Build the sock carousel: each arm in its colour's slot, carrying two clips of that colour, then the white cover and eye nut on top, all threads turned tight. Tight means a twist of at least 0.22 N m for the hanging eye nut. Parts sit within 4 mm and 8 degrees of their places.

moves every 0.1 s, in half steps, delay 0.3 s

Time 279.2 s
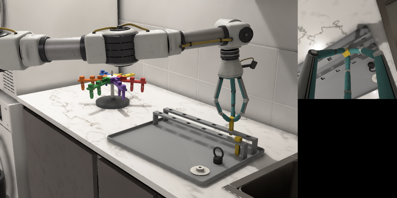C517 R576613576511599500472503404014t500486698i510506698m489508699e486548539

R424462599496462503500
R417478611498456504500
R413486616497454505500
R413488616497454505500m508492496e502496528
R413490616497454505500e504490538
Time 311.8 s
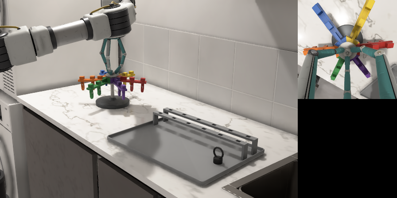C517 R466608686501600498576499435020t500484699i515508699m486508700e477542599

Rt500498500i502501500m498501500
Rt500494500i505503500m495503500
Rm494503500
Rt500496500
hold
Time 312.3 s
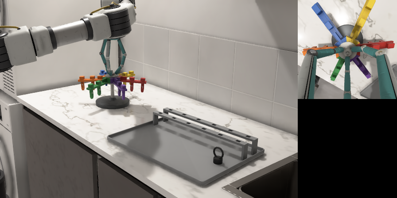C517 R466608686501600498576499435028t500480699i518510699m483510700e477542599

Rt500499500
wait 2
R499480497t500496500i504502500m497502500
R501460494
R507448486
R513452473
R530470448500504500500
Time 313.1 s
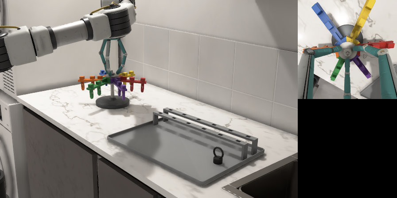C517 R466607686501600498576499435040t500473699i523513700m477513700e477541599

R546486422500508500500
R561498401500512500500
R570506387500514500500
R573512382500516500500e531512380
R574514378500516500500e525512379
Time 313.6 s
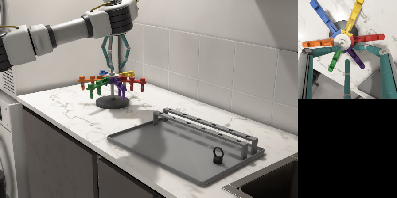C517 R472600677501600499575499433044t500472699i525514700m476514700e481539588

R574514378500516500500e518512380
R573514377498516499500
R574516378498516499500
R573514380498516499500
R573514380500516500500
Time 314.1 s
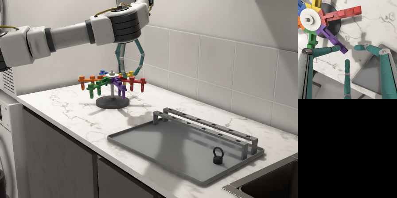C517 R488603653500600499567499426044t500472699i525514700m476514700e486541563

R573514380500516500500
R574514378500516500500
R574514378500516500500e481514402
R574512378498516499500
R574512378498516499500
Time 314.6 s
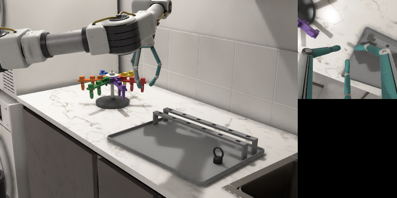C517 R504606629500600500558499419044t500472699i525514700m476514700e486545540

R574514378498516499500
R573514380500516500500
R573514380500516500500
R573512380501516498500
R574514378499516497500
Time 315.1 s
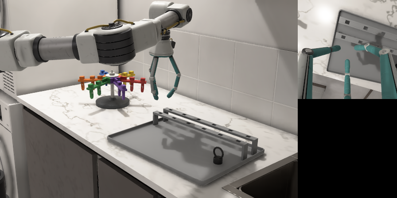C517 R521609604500600499548499412044t500472699i525514700m476514700e482548523

R574512378499516497500
R574514378498516499500
R573512380500516500500e487506472
R573514380500516500500e491504478
R573514377501516498500e494504486
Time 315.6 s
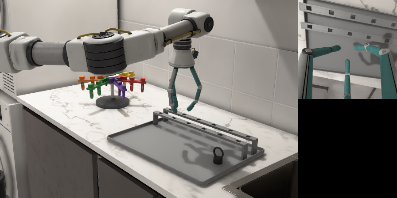C517 R537613579500600500538500408044t500472699i525514700m476514700e477551513

R572516379499514497500e500506496
R568518386498514499500e505506507
R556526407498512499500e507506512
R540534431
R523540458499504497500
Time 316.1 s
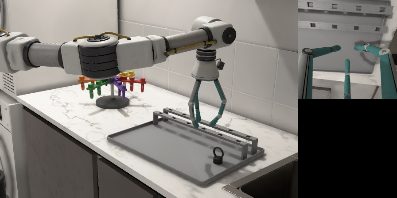C517 R553616555499600500528500404044t500472699i525514700m476514700e476552510

R511538477
R503528490
hold
hold
hold
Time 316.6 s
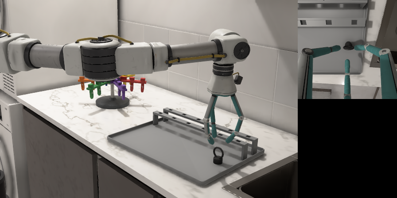C517 R561624543500600500523500403044t500472699i525514700m476514700e476554511

hold
R497496501
hold
R497506501
R496516503
R497534501
R497546501
R497552501
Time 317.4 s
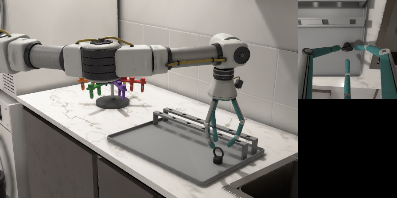C517 R561626542500600500523500403044t500472699i525514700m476514700e476555511

R496548500
R496540500
R496530500t500503500i497499500m503498500
R496518500t500508500i493496500m508495500
R495508502t500512500i490494500m510494500
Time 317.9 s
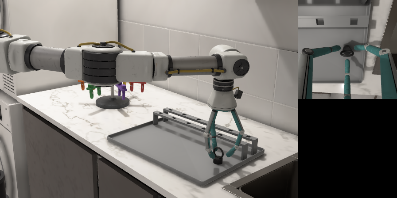C517 R561636543500600500523500403044t500472699i525514700m476514700e477558511

Rt500504499i494497499m506497498
Rt500501500i499499500m502499500
Rt500505499i494497498m506496498
Rt500512497i486492495m514492495
Rt500513496i484491494m516491494
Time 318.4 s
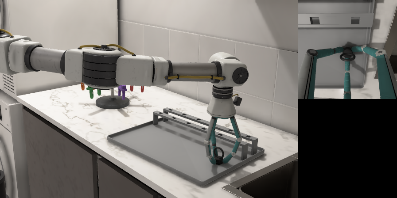C517 R561639543500600500523500403026t500480699i517510699m484509699e476559511

hold
hold
Rm515491495
Ri484490494m516490494
Ri483490494
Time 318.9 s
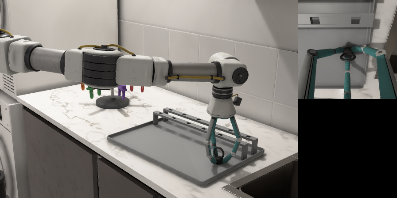C517 R561639543500600500523500403023t500483699i516510699m485509699e476559511

hold
Rm516491494
Rt500512496
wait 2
R494474504
R490452511500496500500
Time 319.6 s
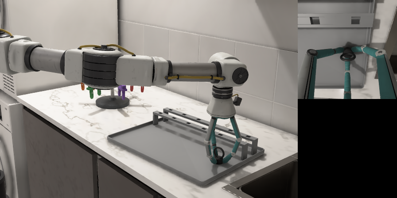C517 R561639543500600500523500403023t500483699i516509699m486509699e476559511

R478430532500488500500i482490493m516489493
R463422553500476500500
R446432580500462500500t500513496i480490493m517488493
R432446600500450500500
R424460612499440502500m518488493
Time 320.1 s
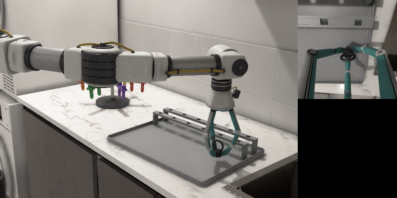C517 R559631546500600500529500404023t500483699i517509699m486509699e476556510

R420466619499438502500t500514496i480490493e507488512
R419468621499436502500i479490492m519488492
R419470621502436501500t500514495
R420470619502436501500t500515495i479489492m520487492
R420470619502438501500i478489492
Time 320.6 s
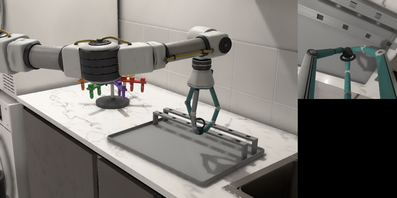C517 R544622568500600499563499423022t500483699i516509699m486509699e476554510

R420470619501438503500
R419468621501438503500e524486552
R419470621499436502500e524484556
R420470619500436500500e523482562
R420470619502436501500e523484567
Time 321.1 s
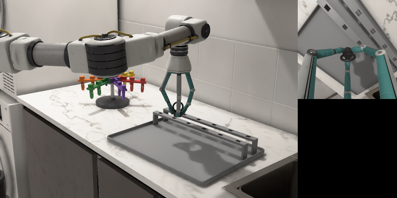C517 R528617592500600500591500458022t500483698i516510699m485509699e480552518

R420468619502438501500
R422468620502438501500
R420470619502438501500
R420470619502436501500
R420470619502436501500
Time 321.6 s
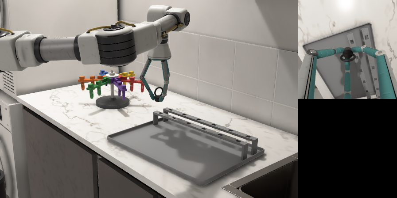C517 R512611617500600500600500501022t500483698i516510699m485509699e485548533

R420470619502436501500e509482600
R420470619500438500500e505480605
R419470621500438500500e500478606
R420468619501438498500
R420468619503438499500
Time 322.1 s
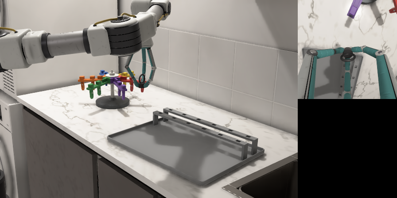C517 R496605641499600500589501545022t500483698i516510699m485509699e487544553

R420470619503436499500
R420470619502436501500m521488491
R420472619502438501500
R424474612502446501500
R432478600503454499500
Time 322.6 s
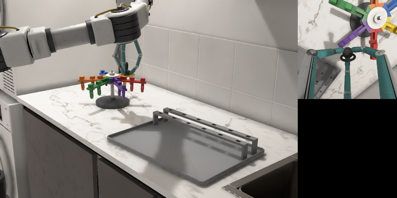C517 R481600665500600500561500579022t500483698i516510699m485509699e484540577

R448490575501468498500
R464504551501480498500
R479518530
R487526518
R491522509
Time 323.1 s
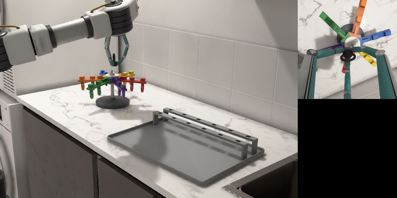C517 R468596684499600500534500594022t500483698i516510699m486509699e477539596

hold
hold
hold
hold
hold
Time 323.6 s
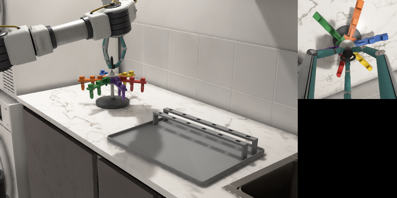C517 R466600686500600501533500594022t500483698i516510699m486509699e477540598

hold
R498500499
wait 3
R496500498498500499500
R496506498
R496512500
R496516500
R496514500
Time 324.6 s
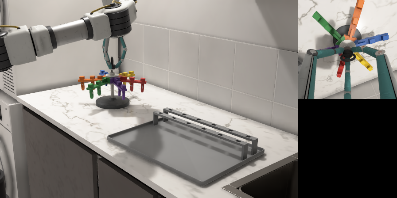C517 R467601686500600500533500594022t500483698i516510699m486509699e477541598

hold
hold
hold
hold
hold
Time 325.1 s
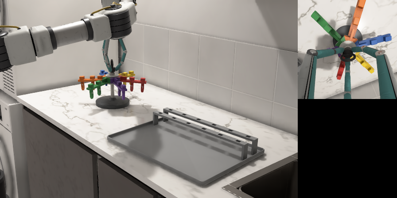C517 R467604686500600500533500594022t500484698i516510699m486509699e477542598

hold
R497498501500544500500t500521493i468484486m529481486
R496498500500590500500t500524491i466482484m532480484e498490499
R496498500498626499500i465482484
R496498500498638499500i466483484
R495498502498642499500t500523492i466484485m530480485
R496498503500644500500
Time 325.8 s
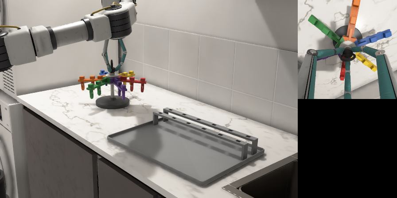C517 R466604686500600500558500582021t500484698i516509699m486509699e477541598

R496498503500644500500
R496498503500644500500
R496498503500644500500t500522492i467485485m530481485
R498498504500644500500
R499498502498642499500e496488503
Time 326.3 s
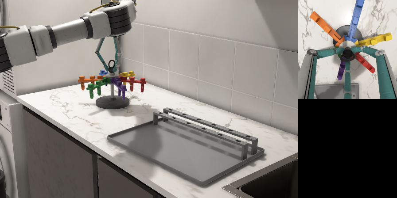C517 R466604686500600500600500496021t500484698i516509699m486509699e477539598

R499498502498642499500
R499498502498644499500
R499498502500644500500t500523492i467484485m532480485
R499498502500644500500
R499498502500644500500e497486496
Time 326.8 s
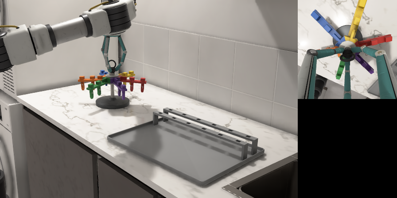C517 R466604686500600500551500414021t500484698i515509699m486509699e476537598

R500498500500644500500t500522492i468484485m531481485
R500498500498644499500t500521492i469484486m530481485
R500498500498642499500
R500498500498642499500
R498498499500644500500
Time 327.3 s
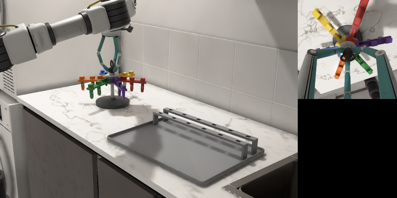C517 R466604687500600500454500411021t500484698i515510699m485509699e476534598

R498498499500644500500i468483485m531480485
R498498499500644500500
R498498499498644499500e494480499
R498498499498644499500
R496496498498644499500
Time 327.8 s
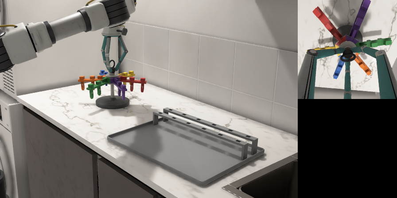C517 R467604686500600500400500492021t500484698i515510699m486509699e475532597

R496498498500642500500
R496498498500638500500
R498498499500610500500
R497496501498578499500
R497496501500552500500
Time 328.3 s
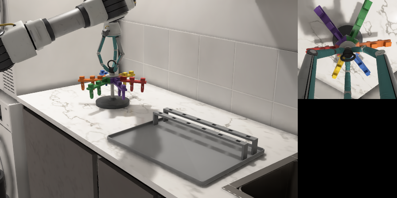C517 R467604686500600500440500580021t500484698i515509699m486509699e474527597

R493498501500540500500e488476507
R493498501500538500500i467485485e461426508
R493498501500536500500t500522492i466485484m531480484e434388517
R496498500500538500500e417380524
R497496501500534500500e424406523
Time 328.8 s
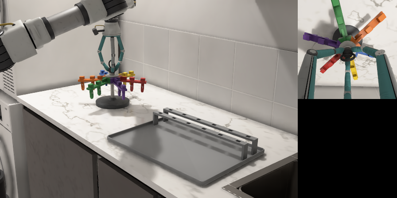C517 R467604686500600500486500599021t500484698i516509699m486509699e471522597

Rt500523491i467483484m534480483
Rt500524491i466483484m535480482
hold
Ri465483483
hold
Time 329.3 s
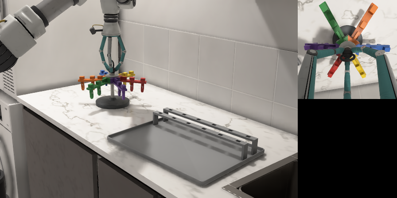C517 R466604686500600500508500600021t500484698i515509698m485508699e458504601

Rt500520494i472486488m528483487
Rt500508498i489494496m511493496
Rt500499500i501500500m499500500
Ri501501500m499501500
Rt500499500i501501500m499501500
Rt500499500i501501500m499501500
Rt500498500i501502500m498501500
Rt500498499i501501500
Rm498501500
Rt500499500i501500500m498501500
Rt500497501i503501500m497502500
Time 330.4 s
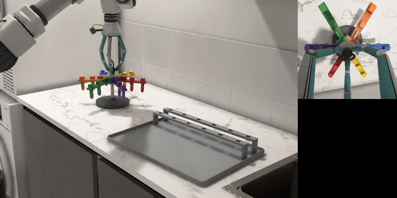C517 R467604686500600500509500600030t500479698i518511699m482511700e458504601

R498498499t500497501
R498496499500496500500t500497501m498501500
R498496499500460500500
R496496498501416498500i501500500e531532491
R497498501501380498500e547554485
R498498499500364500500e553566486
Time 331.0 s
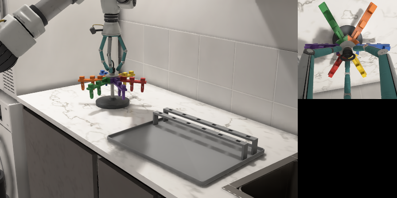C517 R467604686500600500504500600037t500475700i521512699m478513700e459505600

R500498500500360500500
R499498502500358500500
R497498501501356498500
R495498502501356498500
R497498501501356498500
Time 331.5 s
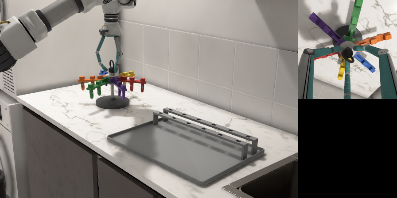C517 R467604686500600500424500565038t500475700i522512699m478513700e467515598

R497498501500356500500
R496498500500356500500
R495498502500356500500e511526501
R496498500500356500500
R497498501501358498500
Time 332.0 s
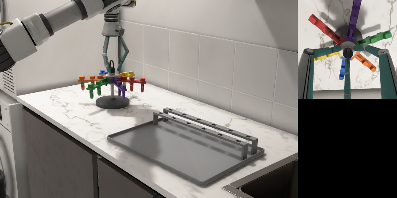C517 R467604686500600500405500470038t500475700i522512699m478513700e471521597

R497498501501358498500
R496498500500356500500
R496498500500356500500e509522500
R496498500500356500500
R496498500502356501500
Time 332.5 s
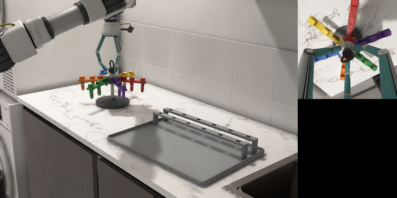C517 R467604686500600500475500403038t500475700i522512699m478513700e473526597

R496498500500356500500
R496498500500356500500
R496498500500356500500e505520503
R496498498500356500500
R496496498502356501500t500502500i499500500m502499500
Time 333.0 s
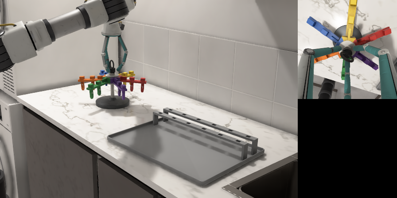C517 R467604686500600500569500427038t500475700i522512699m478513700e475530598

R498498499502356501500t500504499i496498499m504497499
R498498499502362501500t500514496i483491495m517490494e505514498
R498498499501398498500t500501500i498499500m501499500
R496498500501442498500t500508498i491494497m510495497
Rt500496502i504501502m496504502
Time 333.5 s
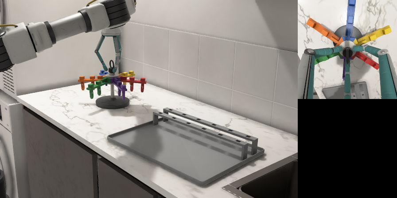C517 R466604686499600500598501519025t500481698i517510698m484509698e476534597

R496498500500494500500t500500501i499498500m501500500
Rt500511497i485490495m515492495
Rt500522492i473484489m527484489
Rt500525490i468481485m531482485
R496498500500504500500
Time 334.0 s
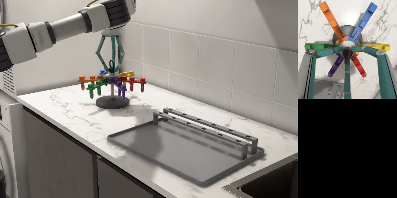C517 R466604686500600500590500544024t500482699i516510699m485509698e476534597

R497498501500540500500t500523491
R497498501500582500500
R497498501500620500500
R497498501498636499500
R497498501498640499500
R499498502498642499500e493482501
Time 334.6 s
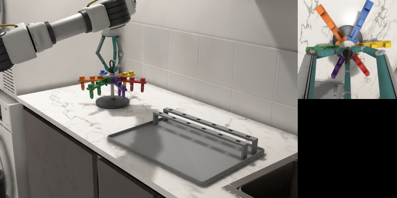C517 R466604686500600500598500519021t500483698i516509698m486509698e476533597

R499498502500642500500
R499498502500642500500t500524491i466482484m532481484
R499498502500642500500t500528488i462480480m537478480
R499498502500642500500t500532486i458477477m541476477
R500498500500642500500t500533485i456476475m543475475e493480501
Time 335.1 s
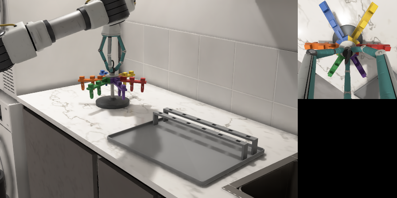C517 R466604686500600500570500429021t500483698i515508698m486508698e474530597

R500498500500642500500t500532486
R500498500498642499500
R500498500500642500500
R500498500500642500500
R501498498500642500500
